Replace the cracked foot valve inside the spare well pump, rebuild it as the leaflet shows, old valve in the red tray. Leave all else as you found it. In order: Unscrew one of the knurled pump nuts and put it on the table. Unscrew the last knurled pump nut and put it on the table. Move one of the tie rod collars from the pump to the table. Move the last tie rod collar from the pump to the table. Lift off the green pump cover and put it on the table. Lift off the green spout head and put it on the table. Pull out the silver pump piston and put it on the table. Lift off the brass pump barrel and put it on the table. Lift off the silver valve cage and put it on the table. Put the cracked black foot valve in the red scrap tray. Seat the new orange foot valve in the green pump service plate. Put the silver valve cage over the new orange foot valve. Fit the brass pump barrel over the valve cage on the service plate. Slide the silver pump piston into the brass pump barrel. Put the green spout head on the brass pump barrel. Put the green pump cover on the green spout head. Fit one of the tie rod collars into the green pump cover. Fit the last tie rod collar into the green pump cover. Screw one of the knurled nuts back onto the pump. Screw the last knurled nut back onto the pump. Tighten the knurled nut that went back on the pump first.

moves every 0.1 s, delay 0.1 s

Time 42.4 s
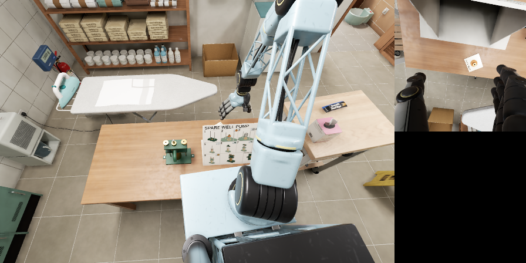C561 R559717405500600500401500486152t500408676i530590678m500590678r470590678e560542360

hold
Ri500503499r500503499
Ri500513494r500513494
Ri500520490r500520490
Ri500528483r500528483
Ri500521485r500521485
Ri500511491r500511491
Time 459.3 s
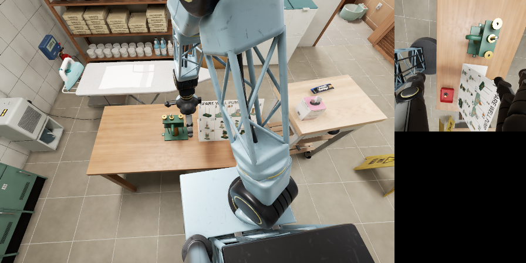C561 R487685372500600500487500599152t500407676i530624657m500591678r470624657e506516316

done
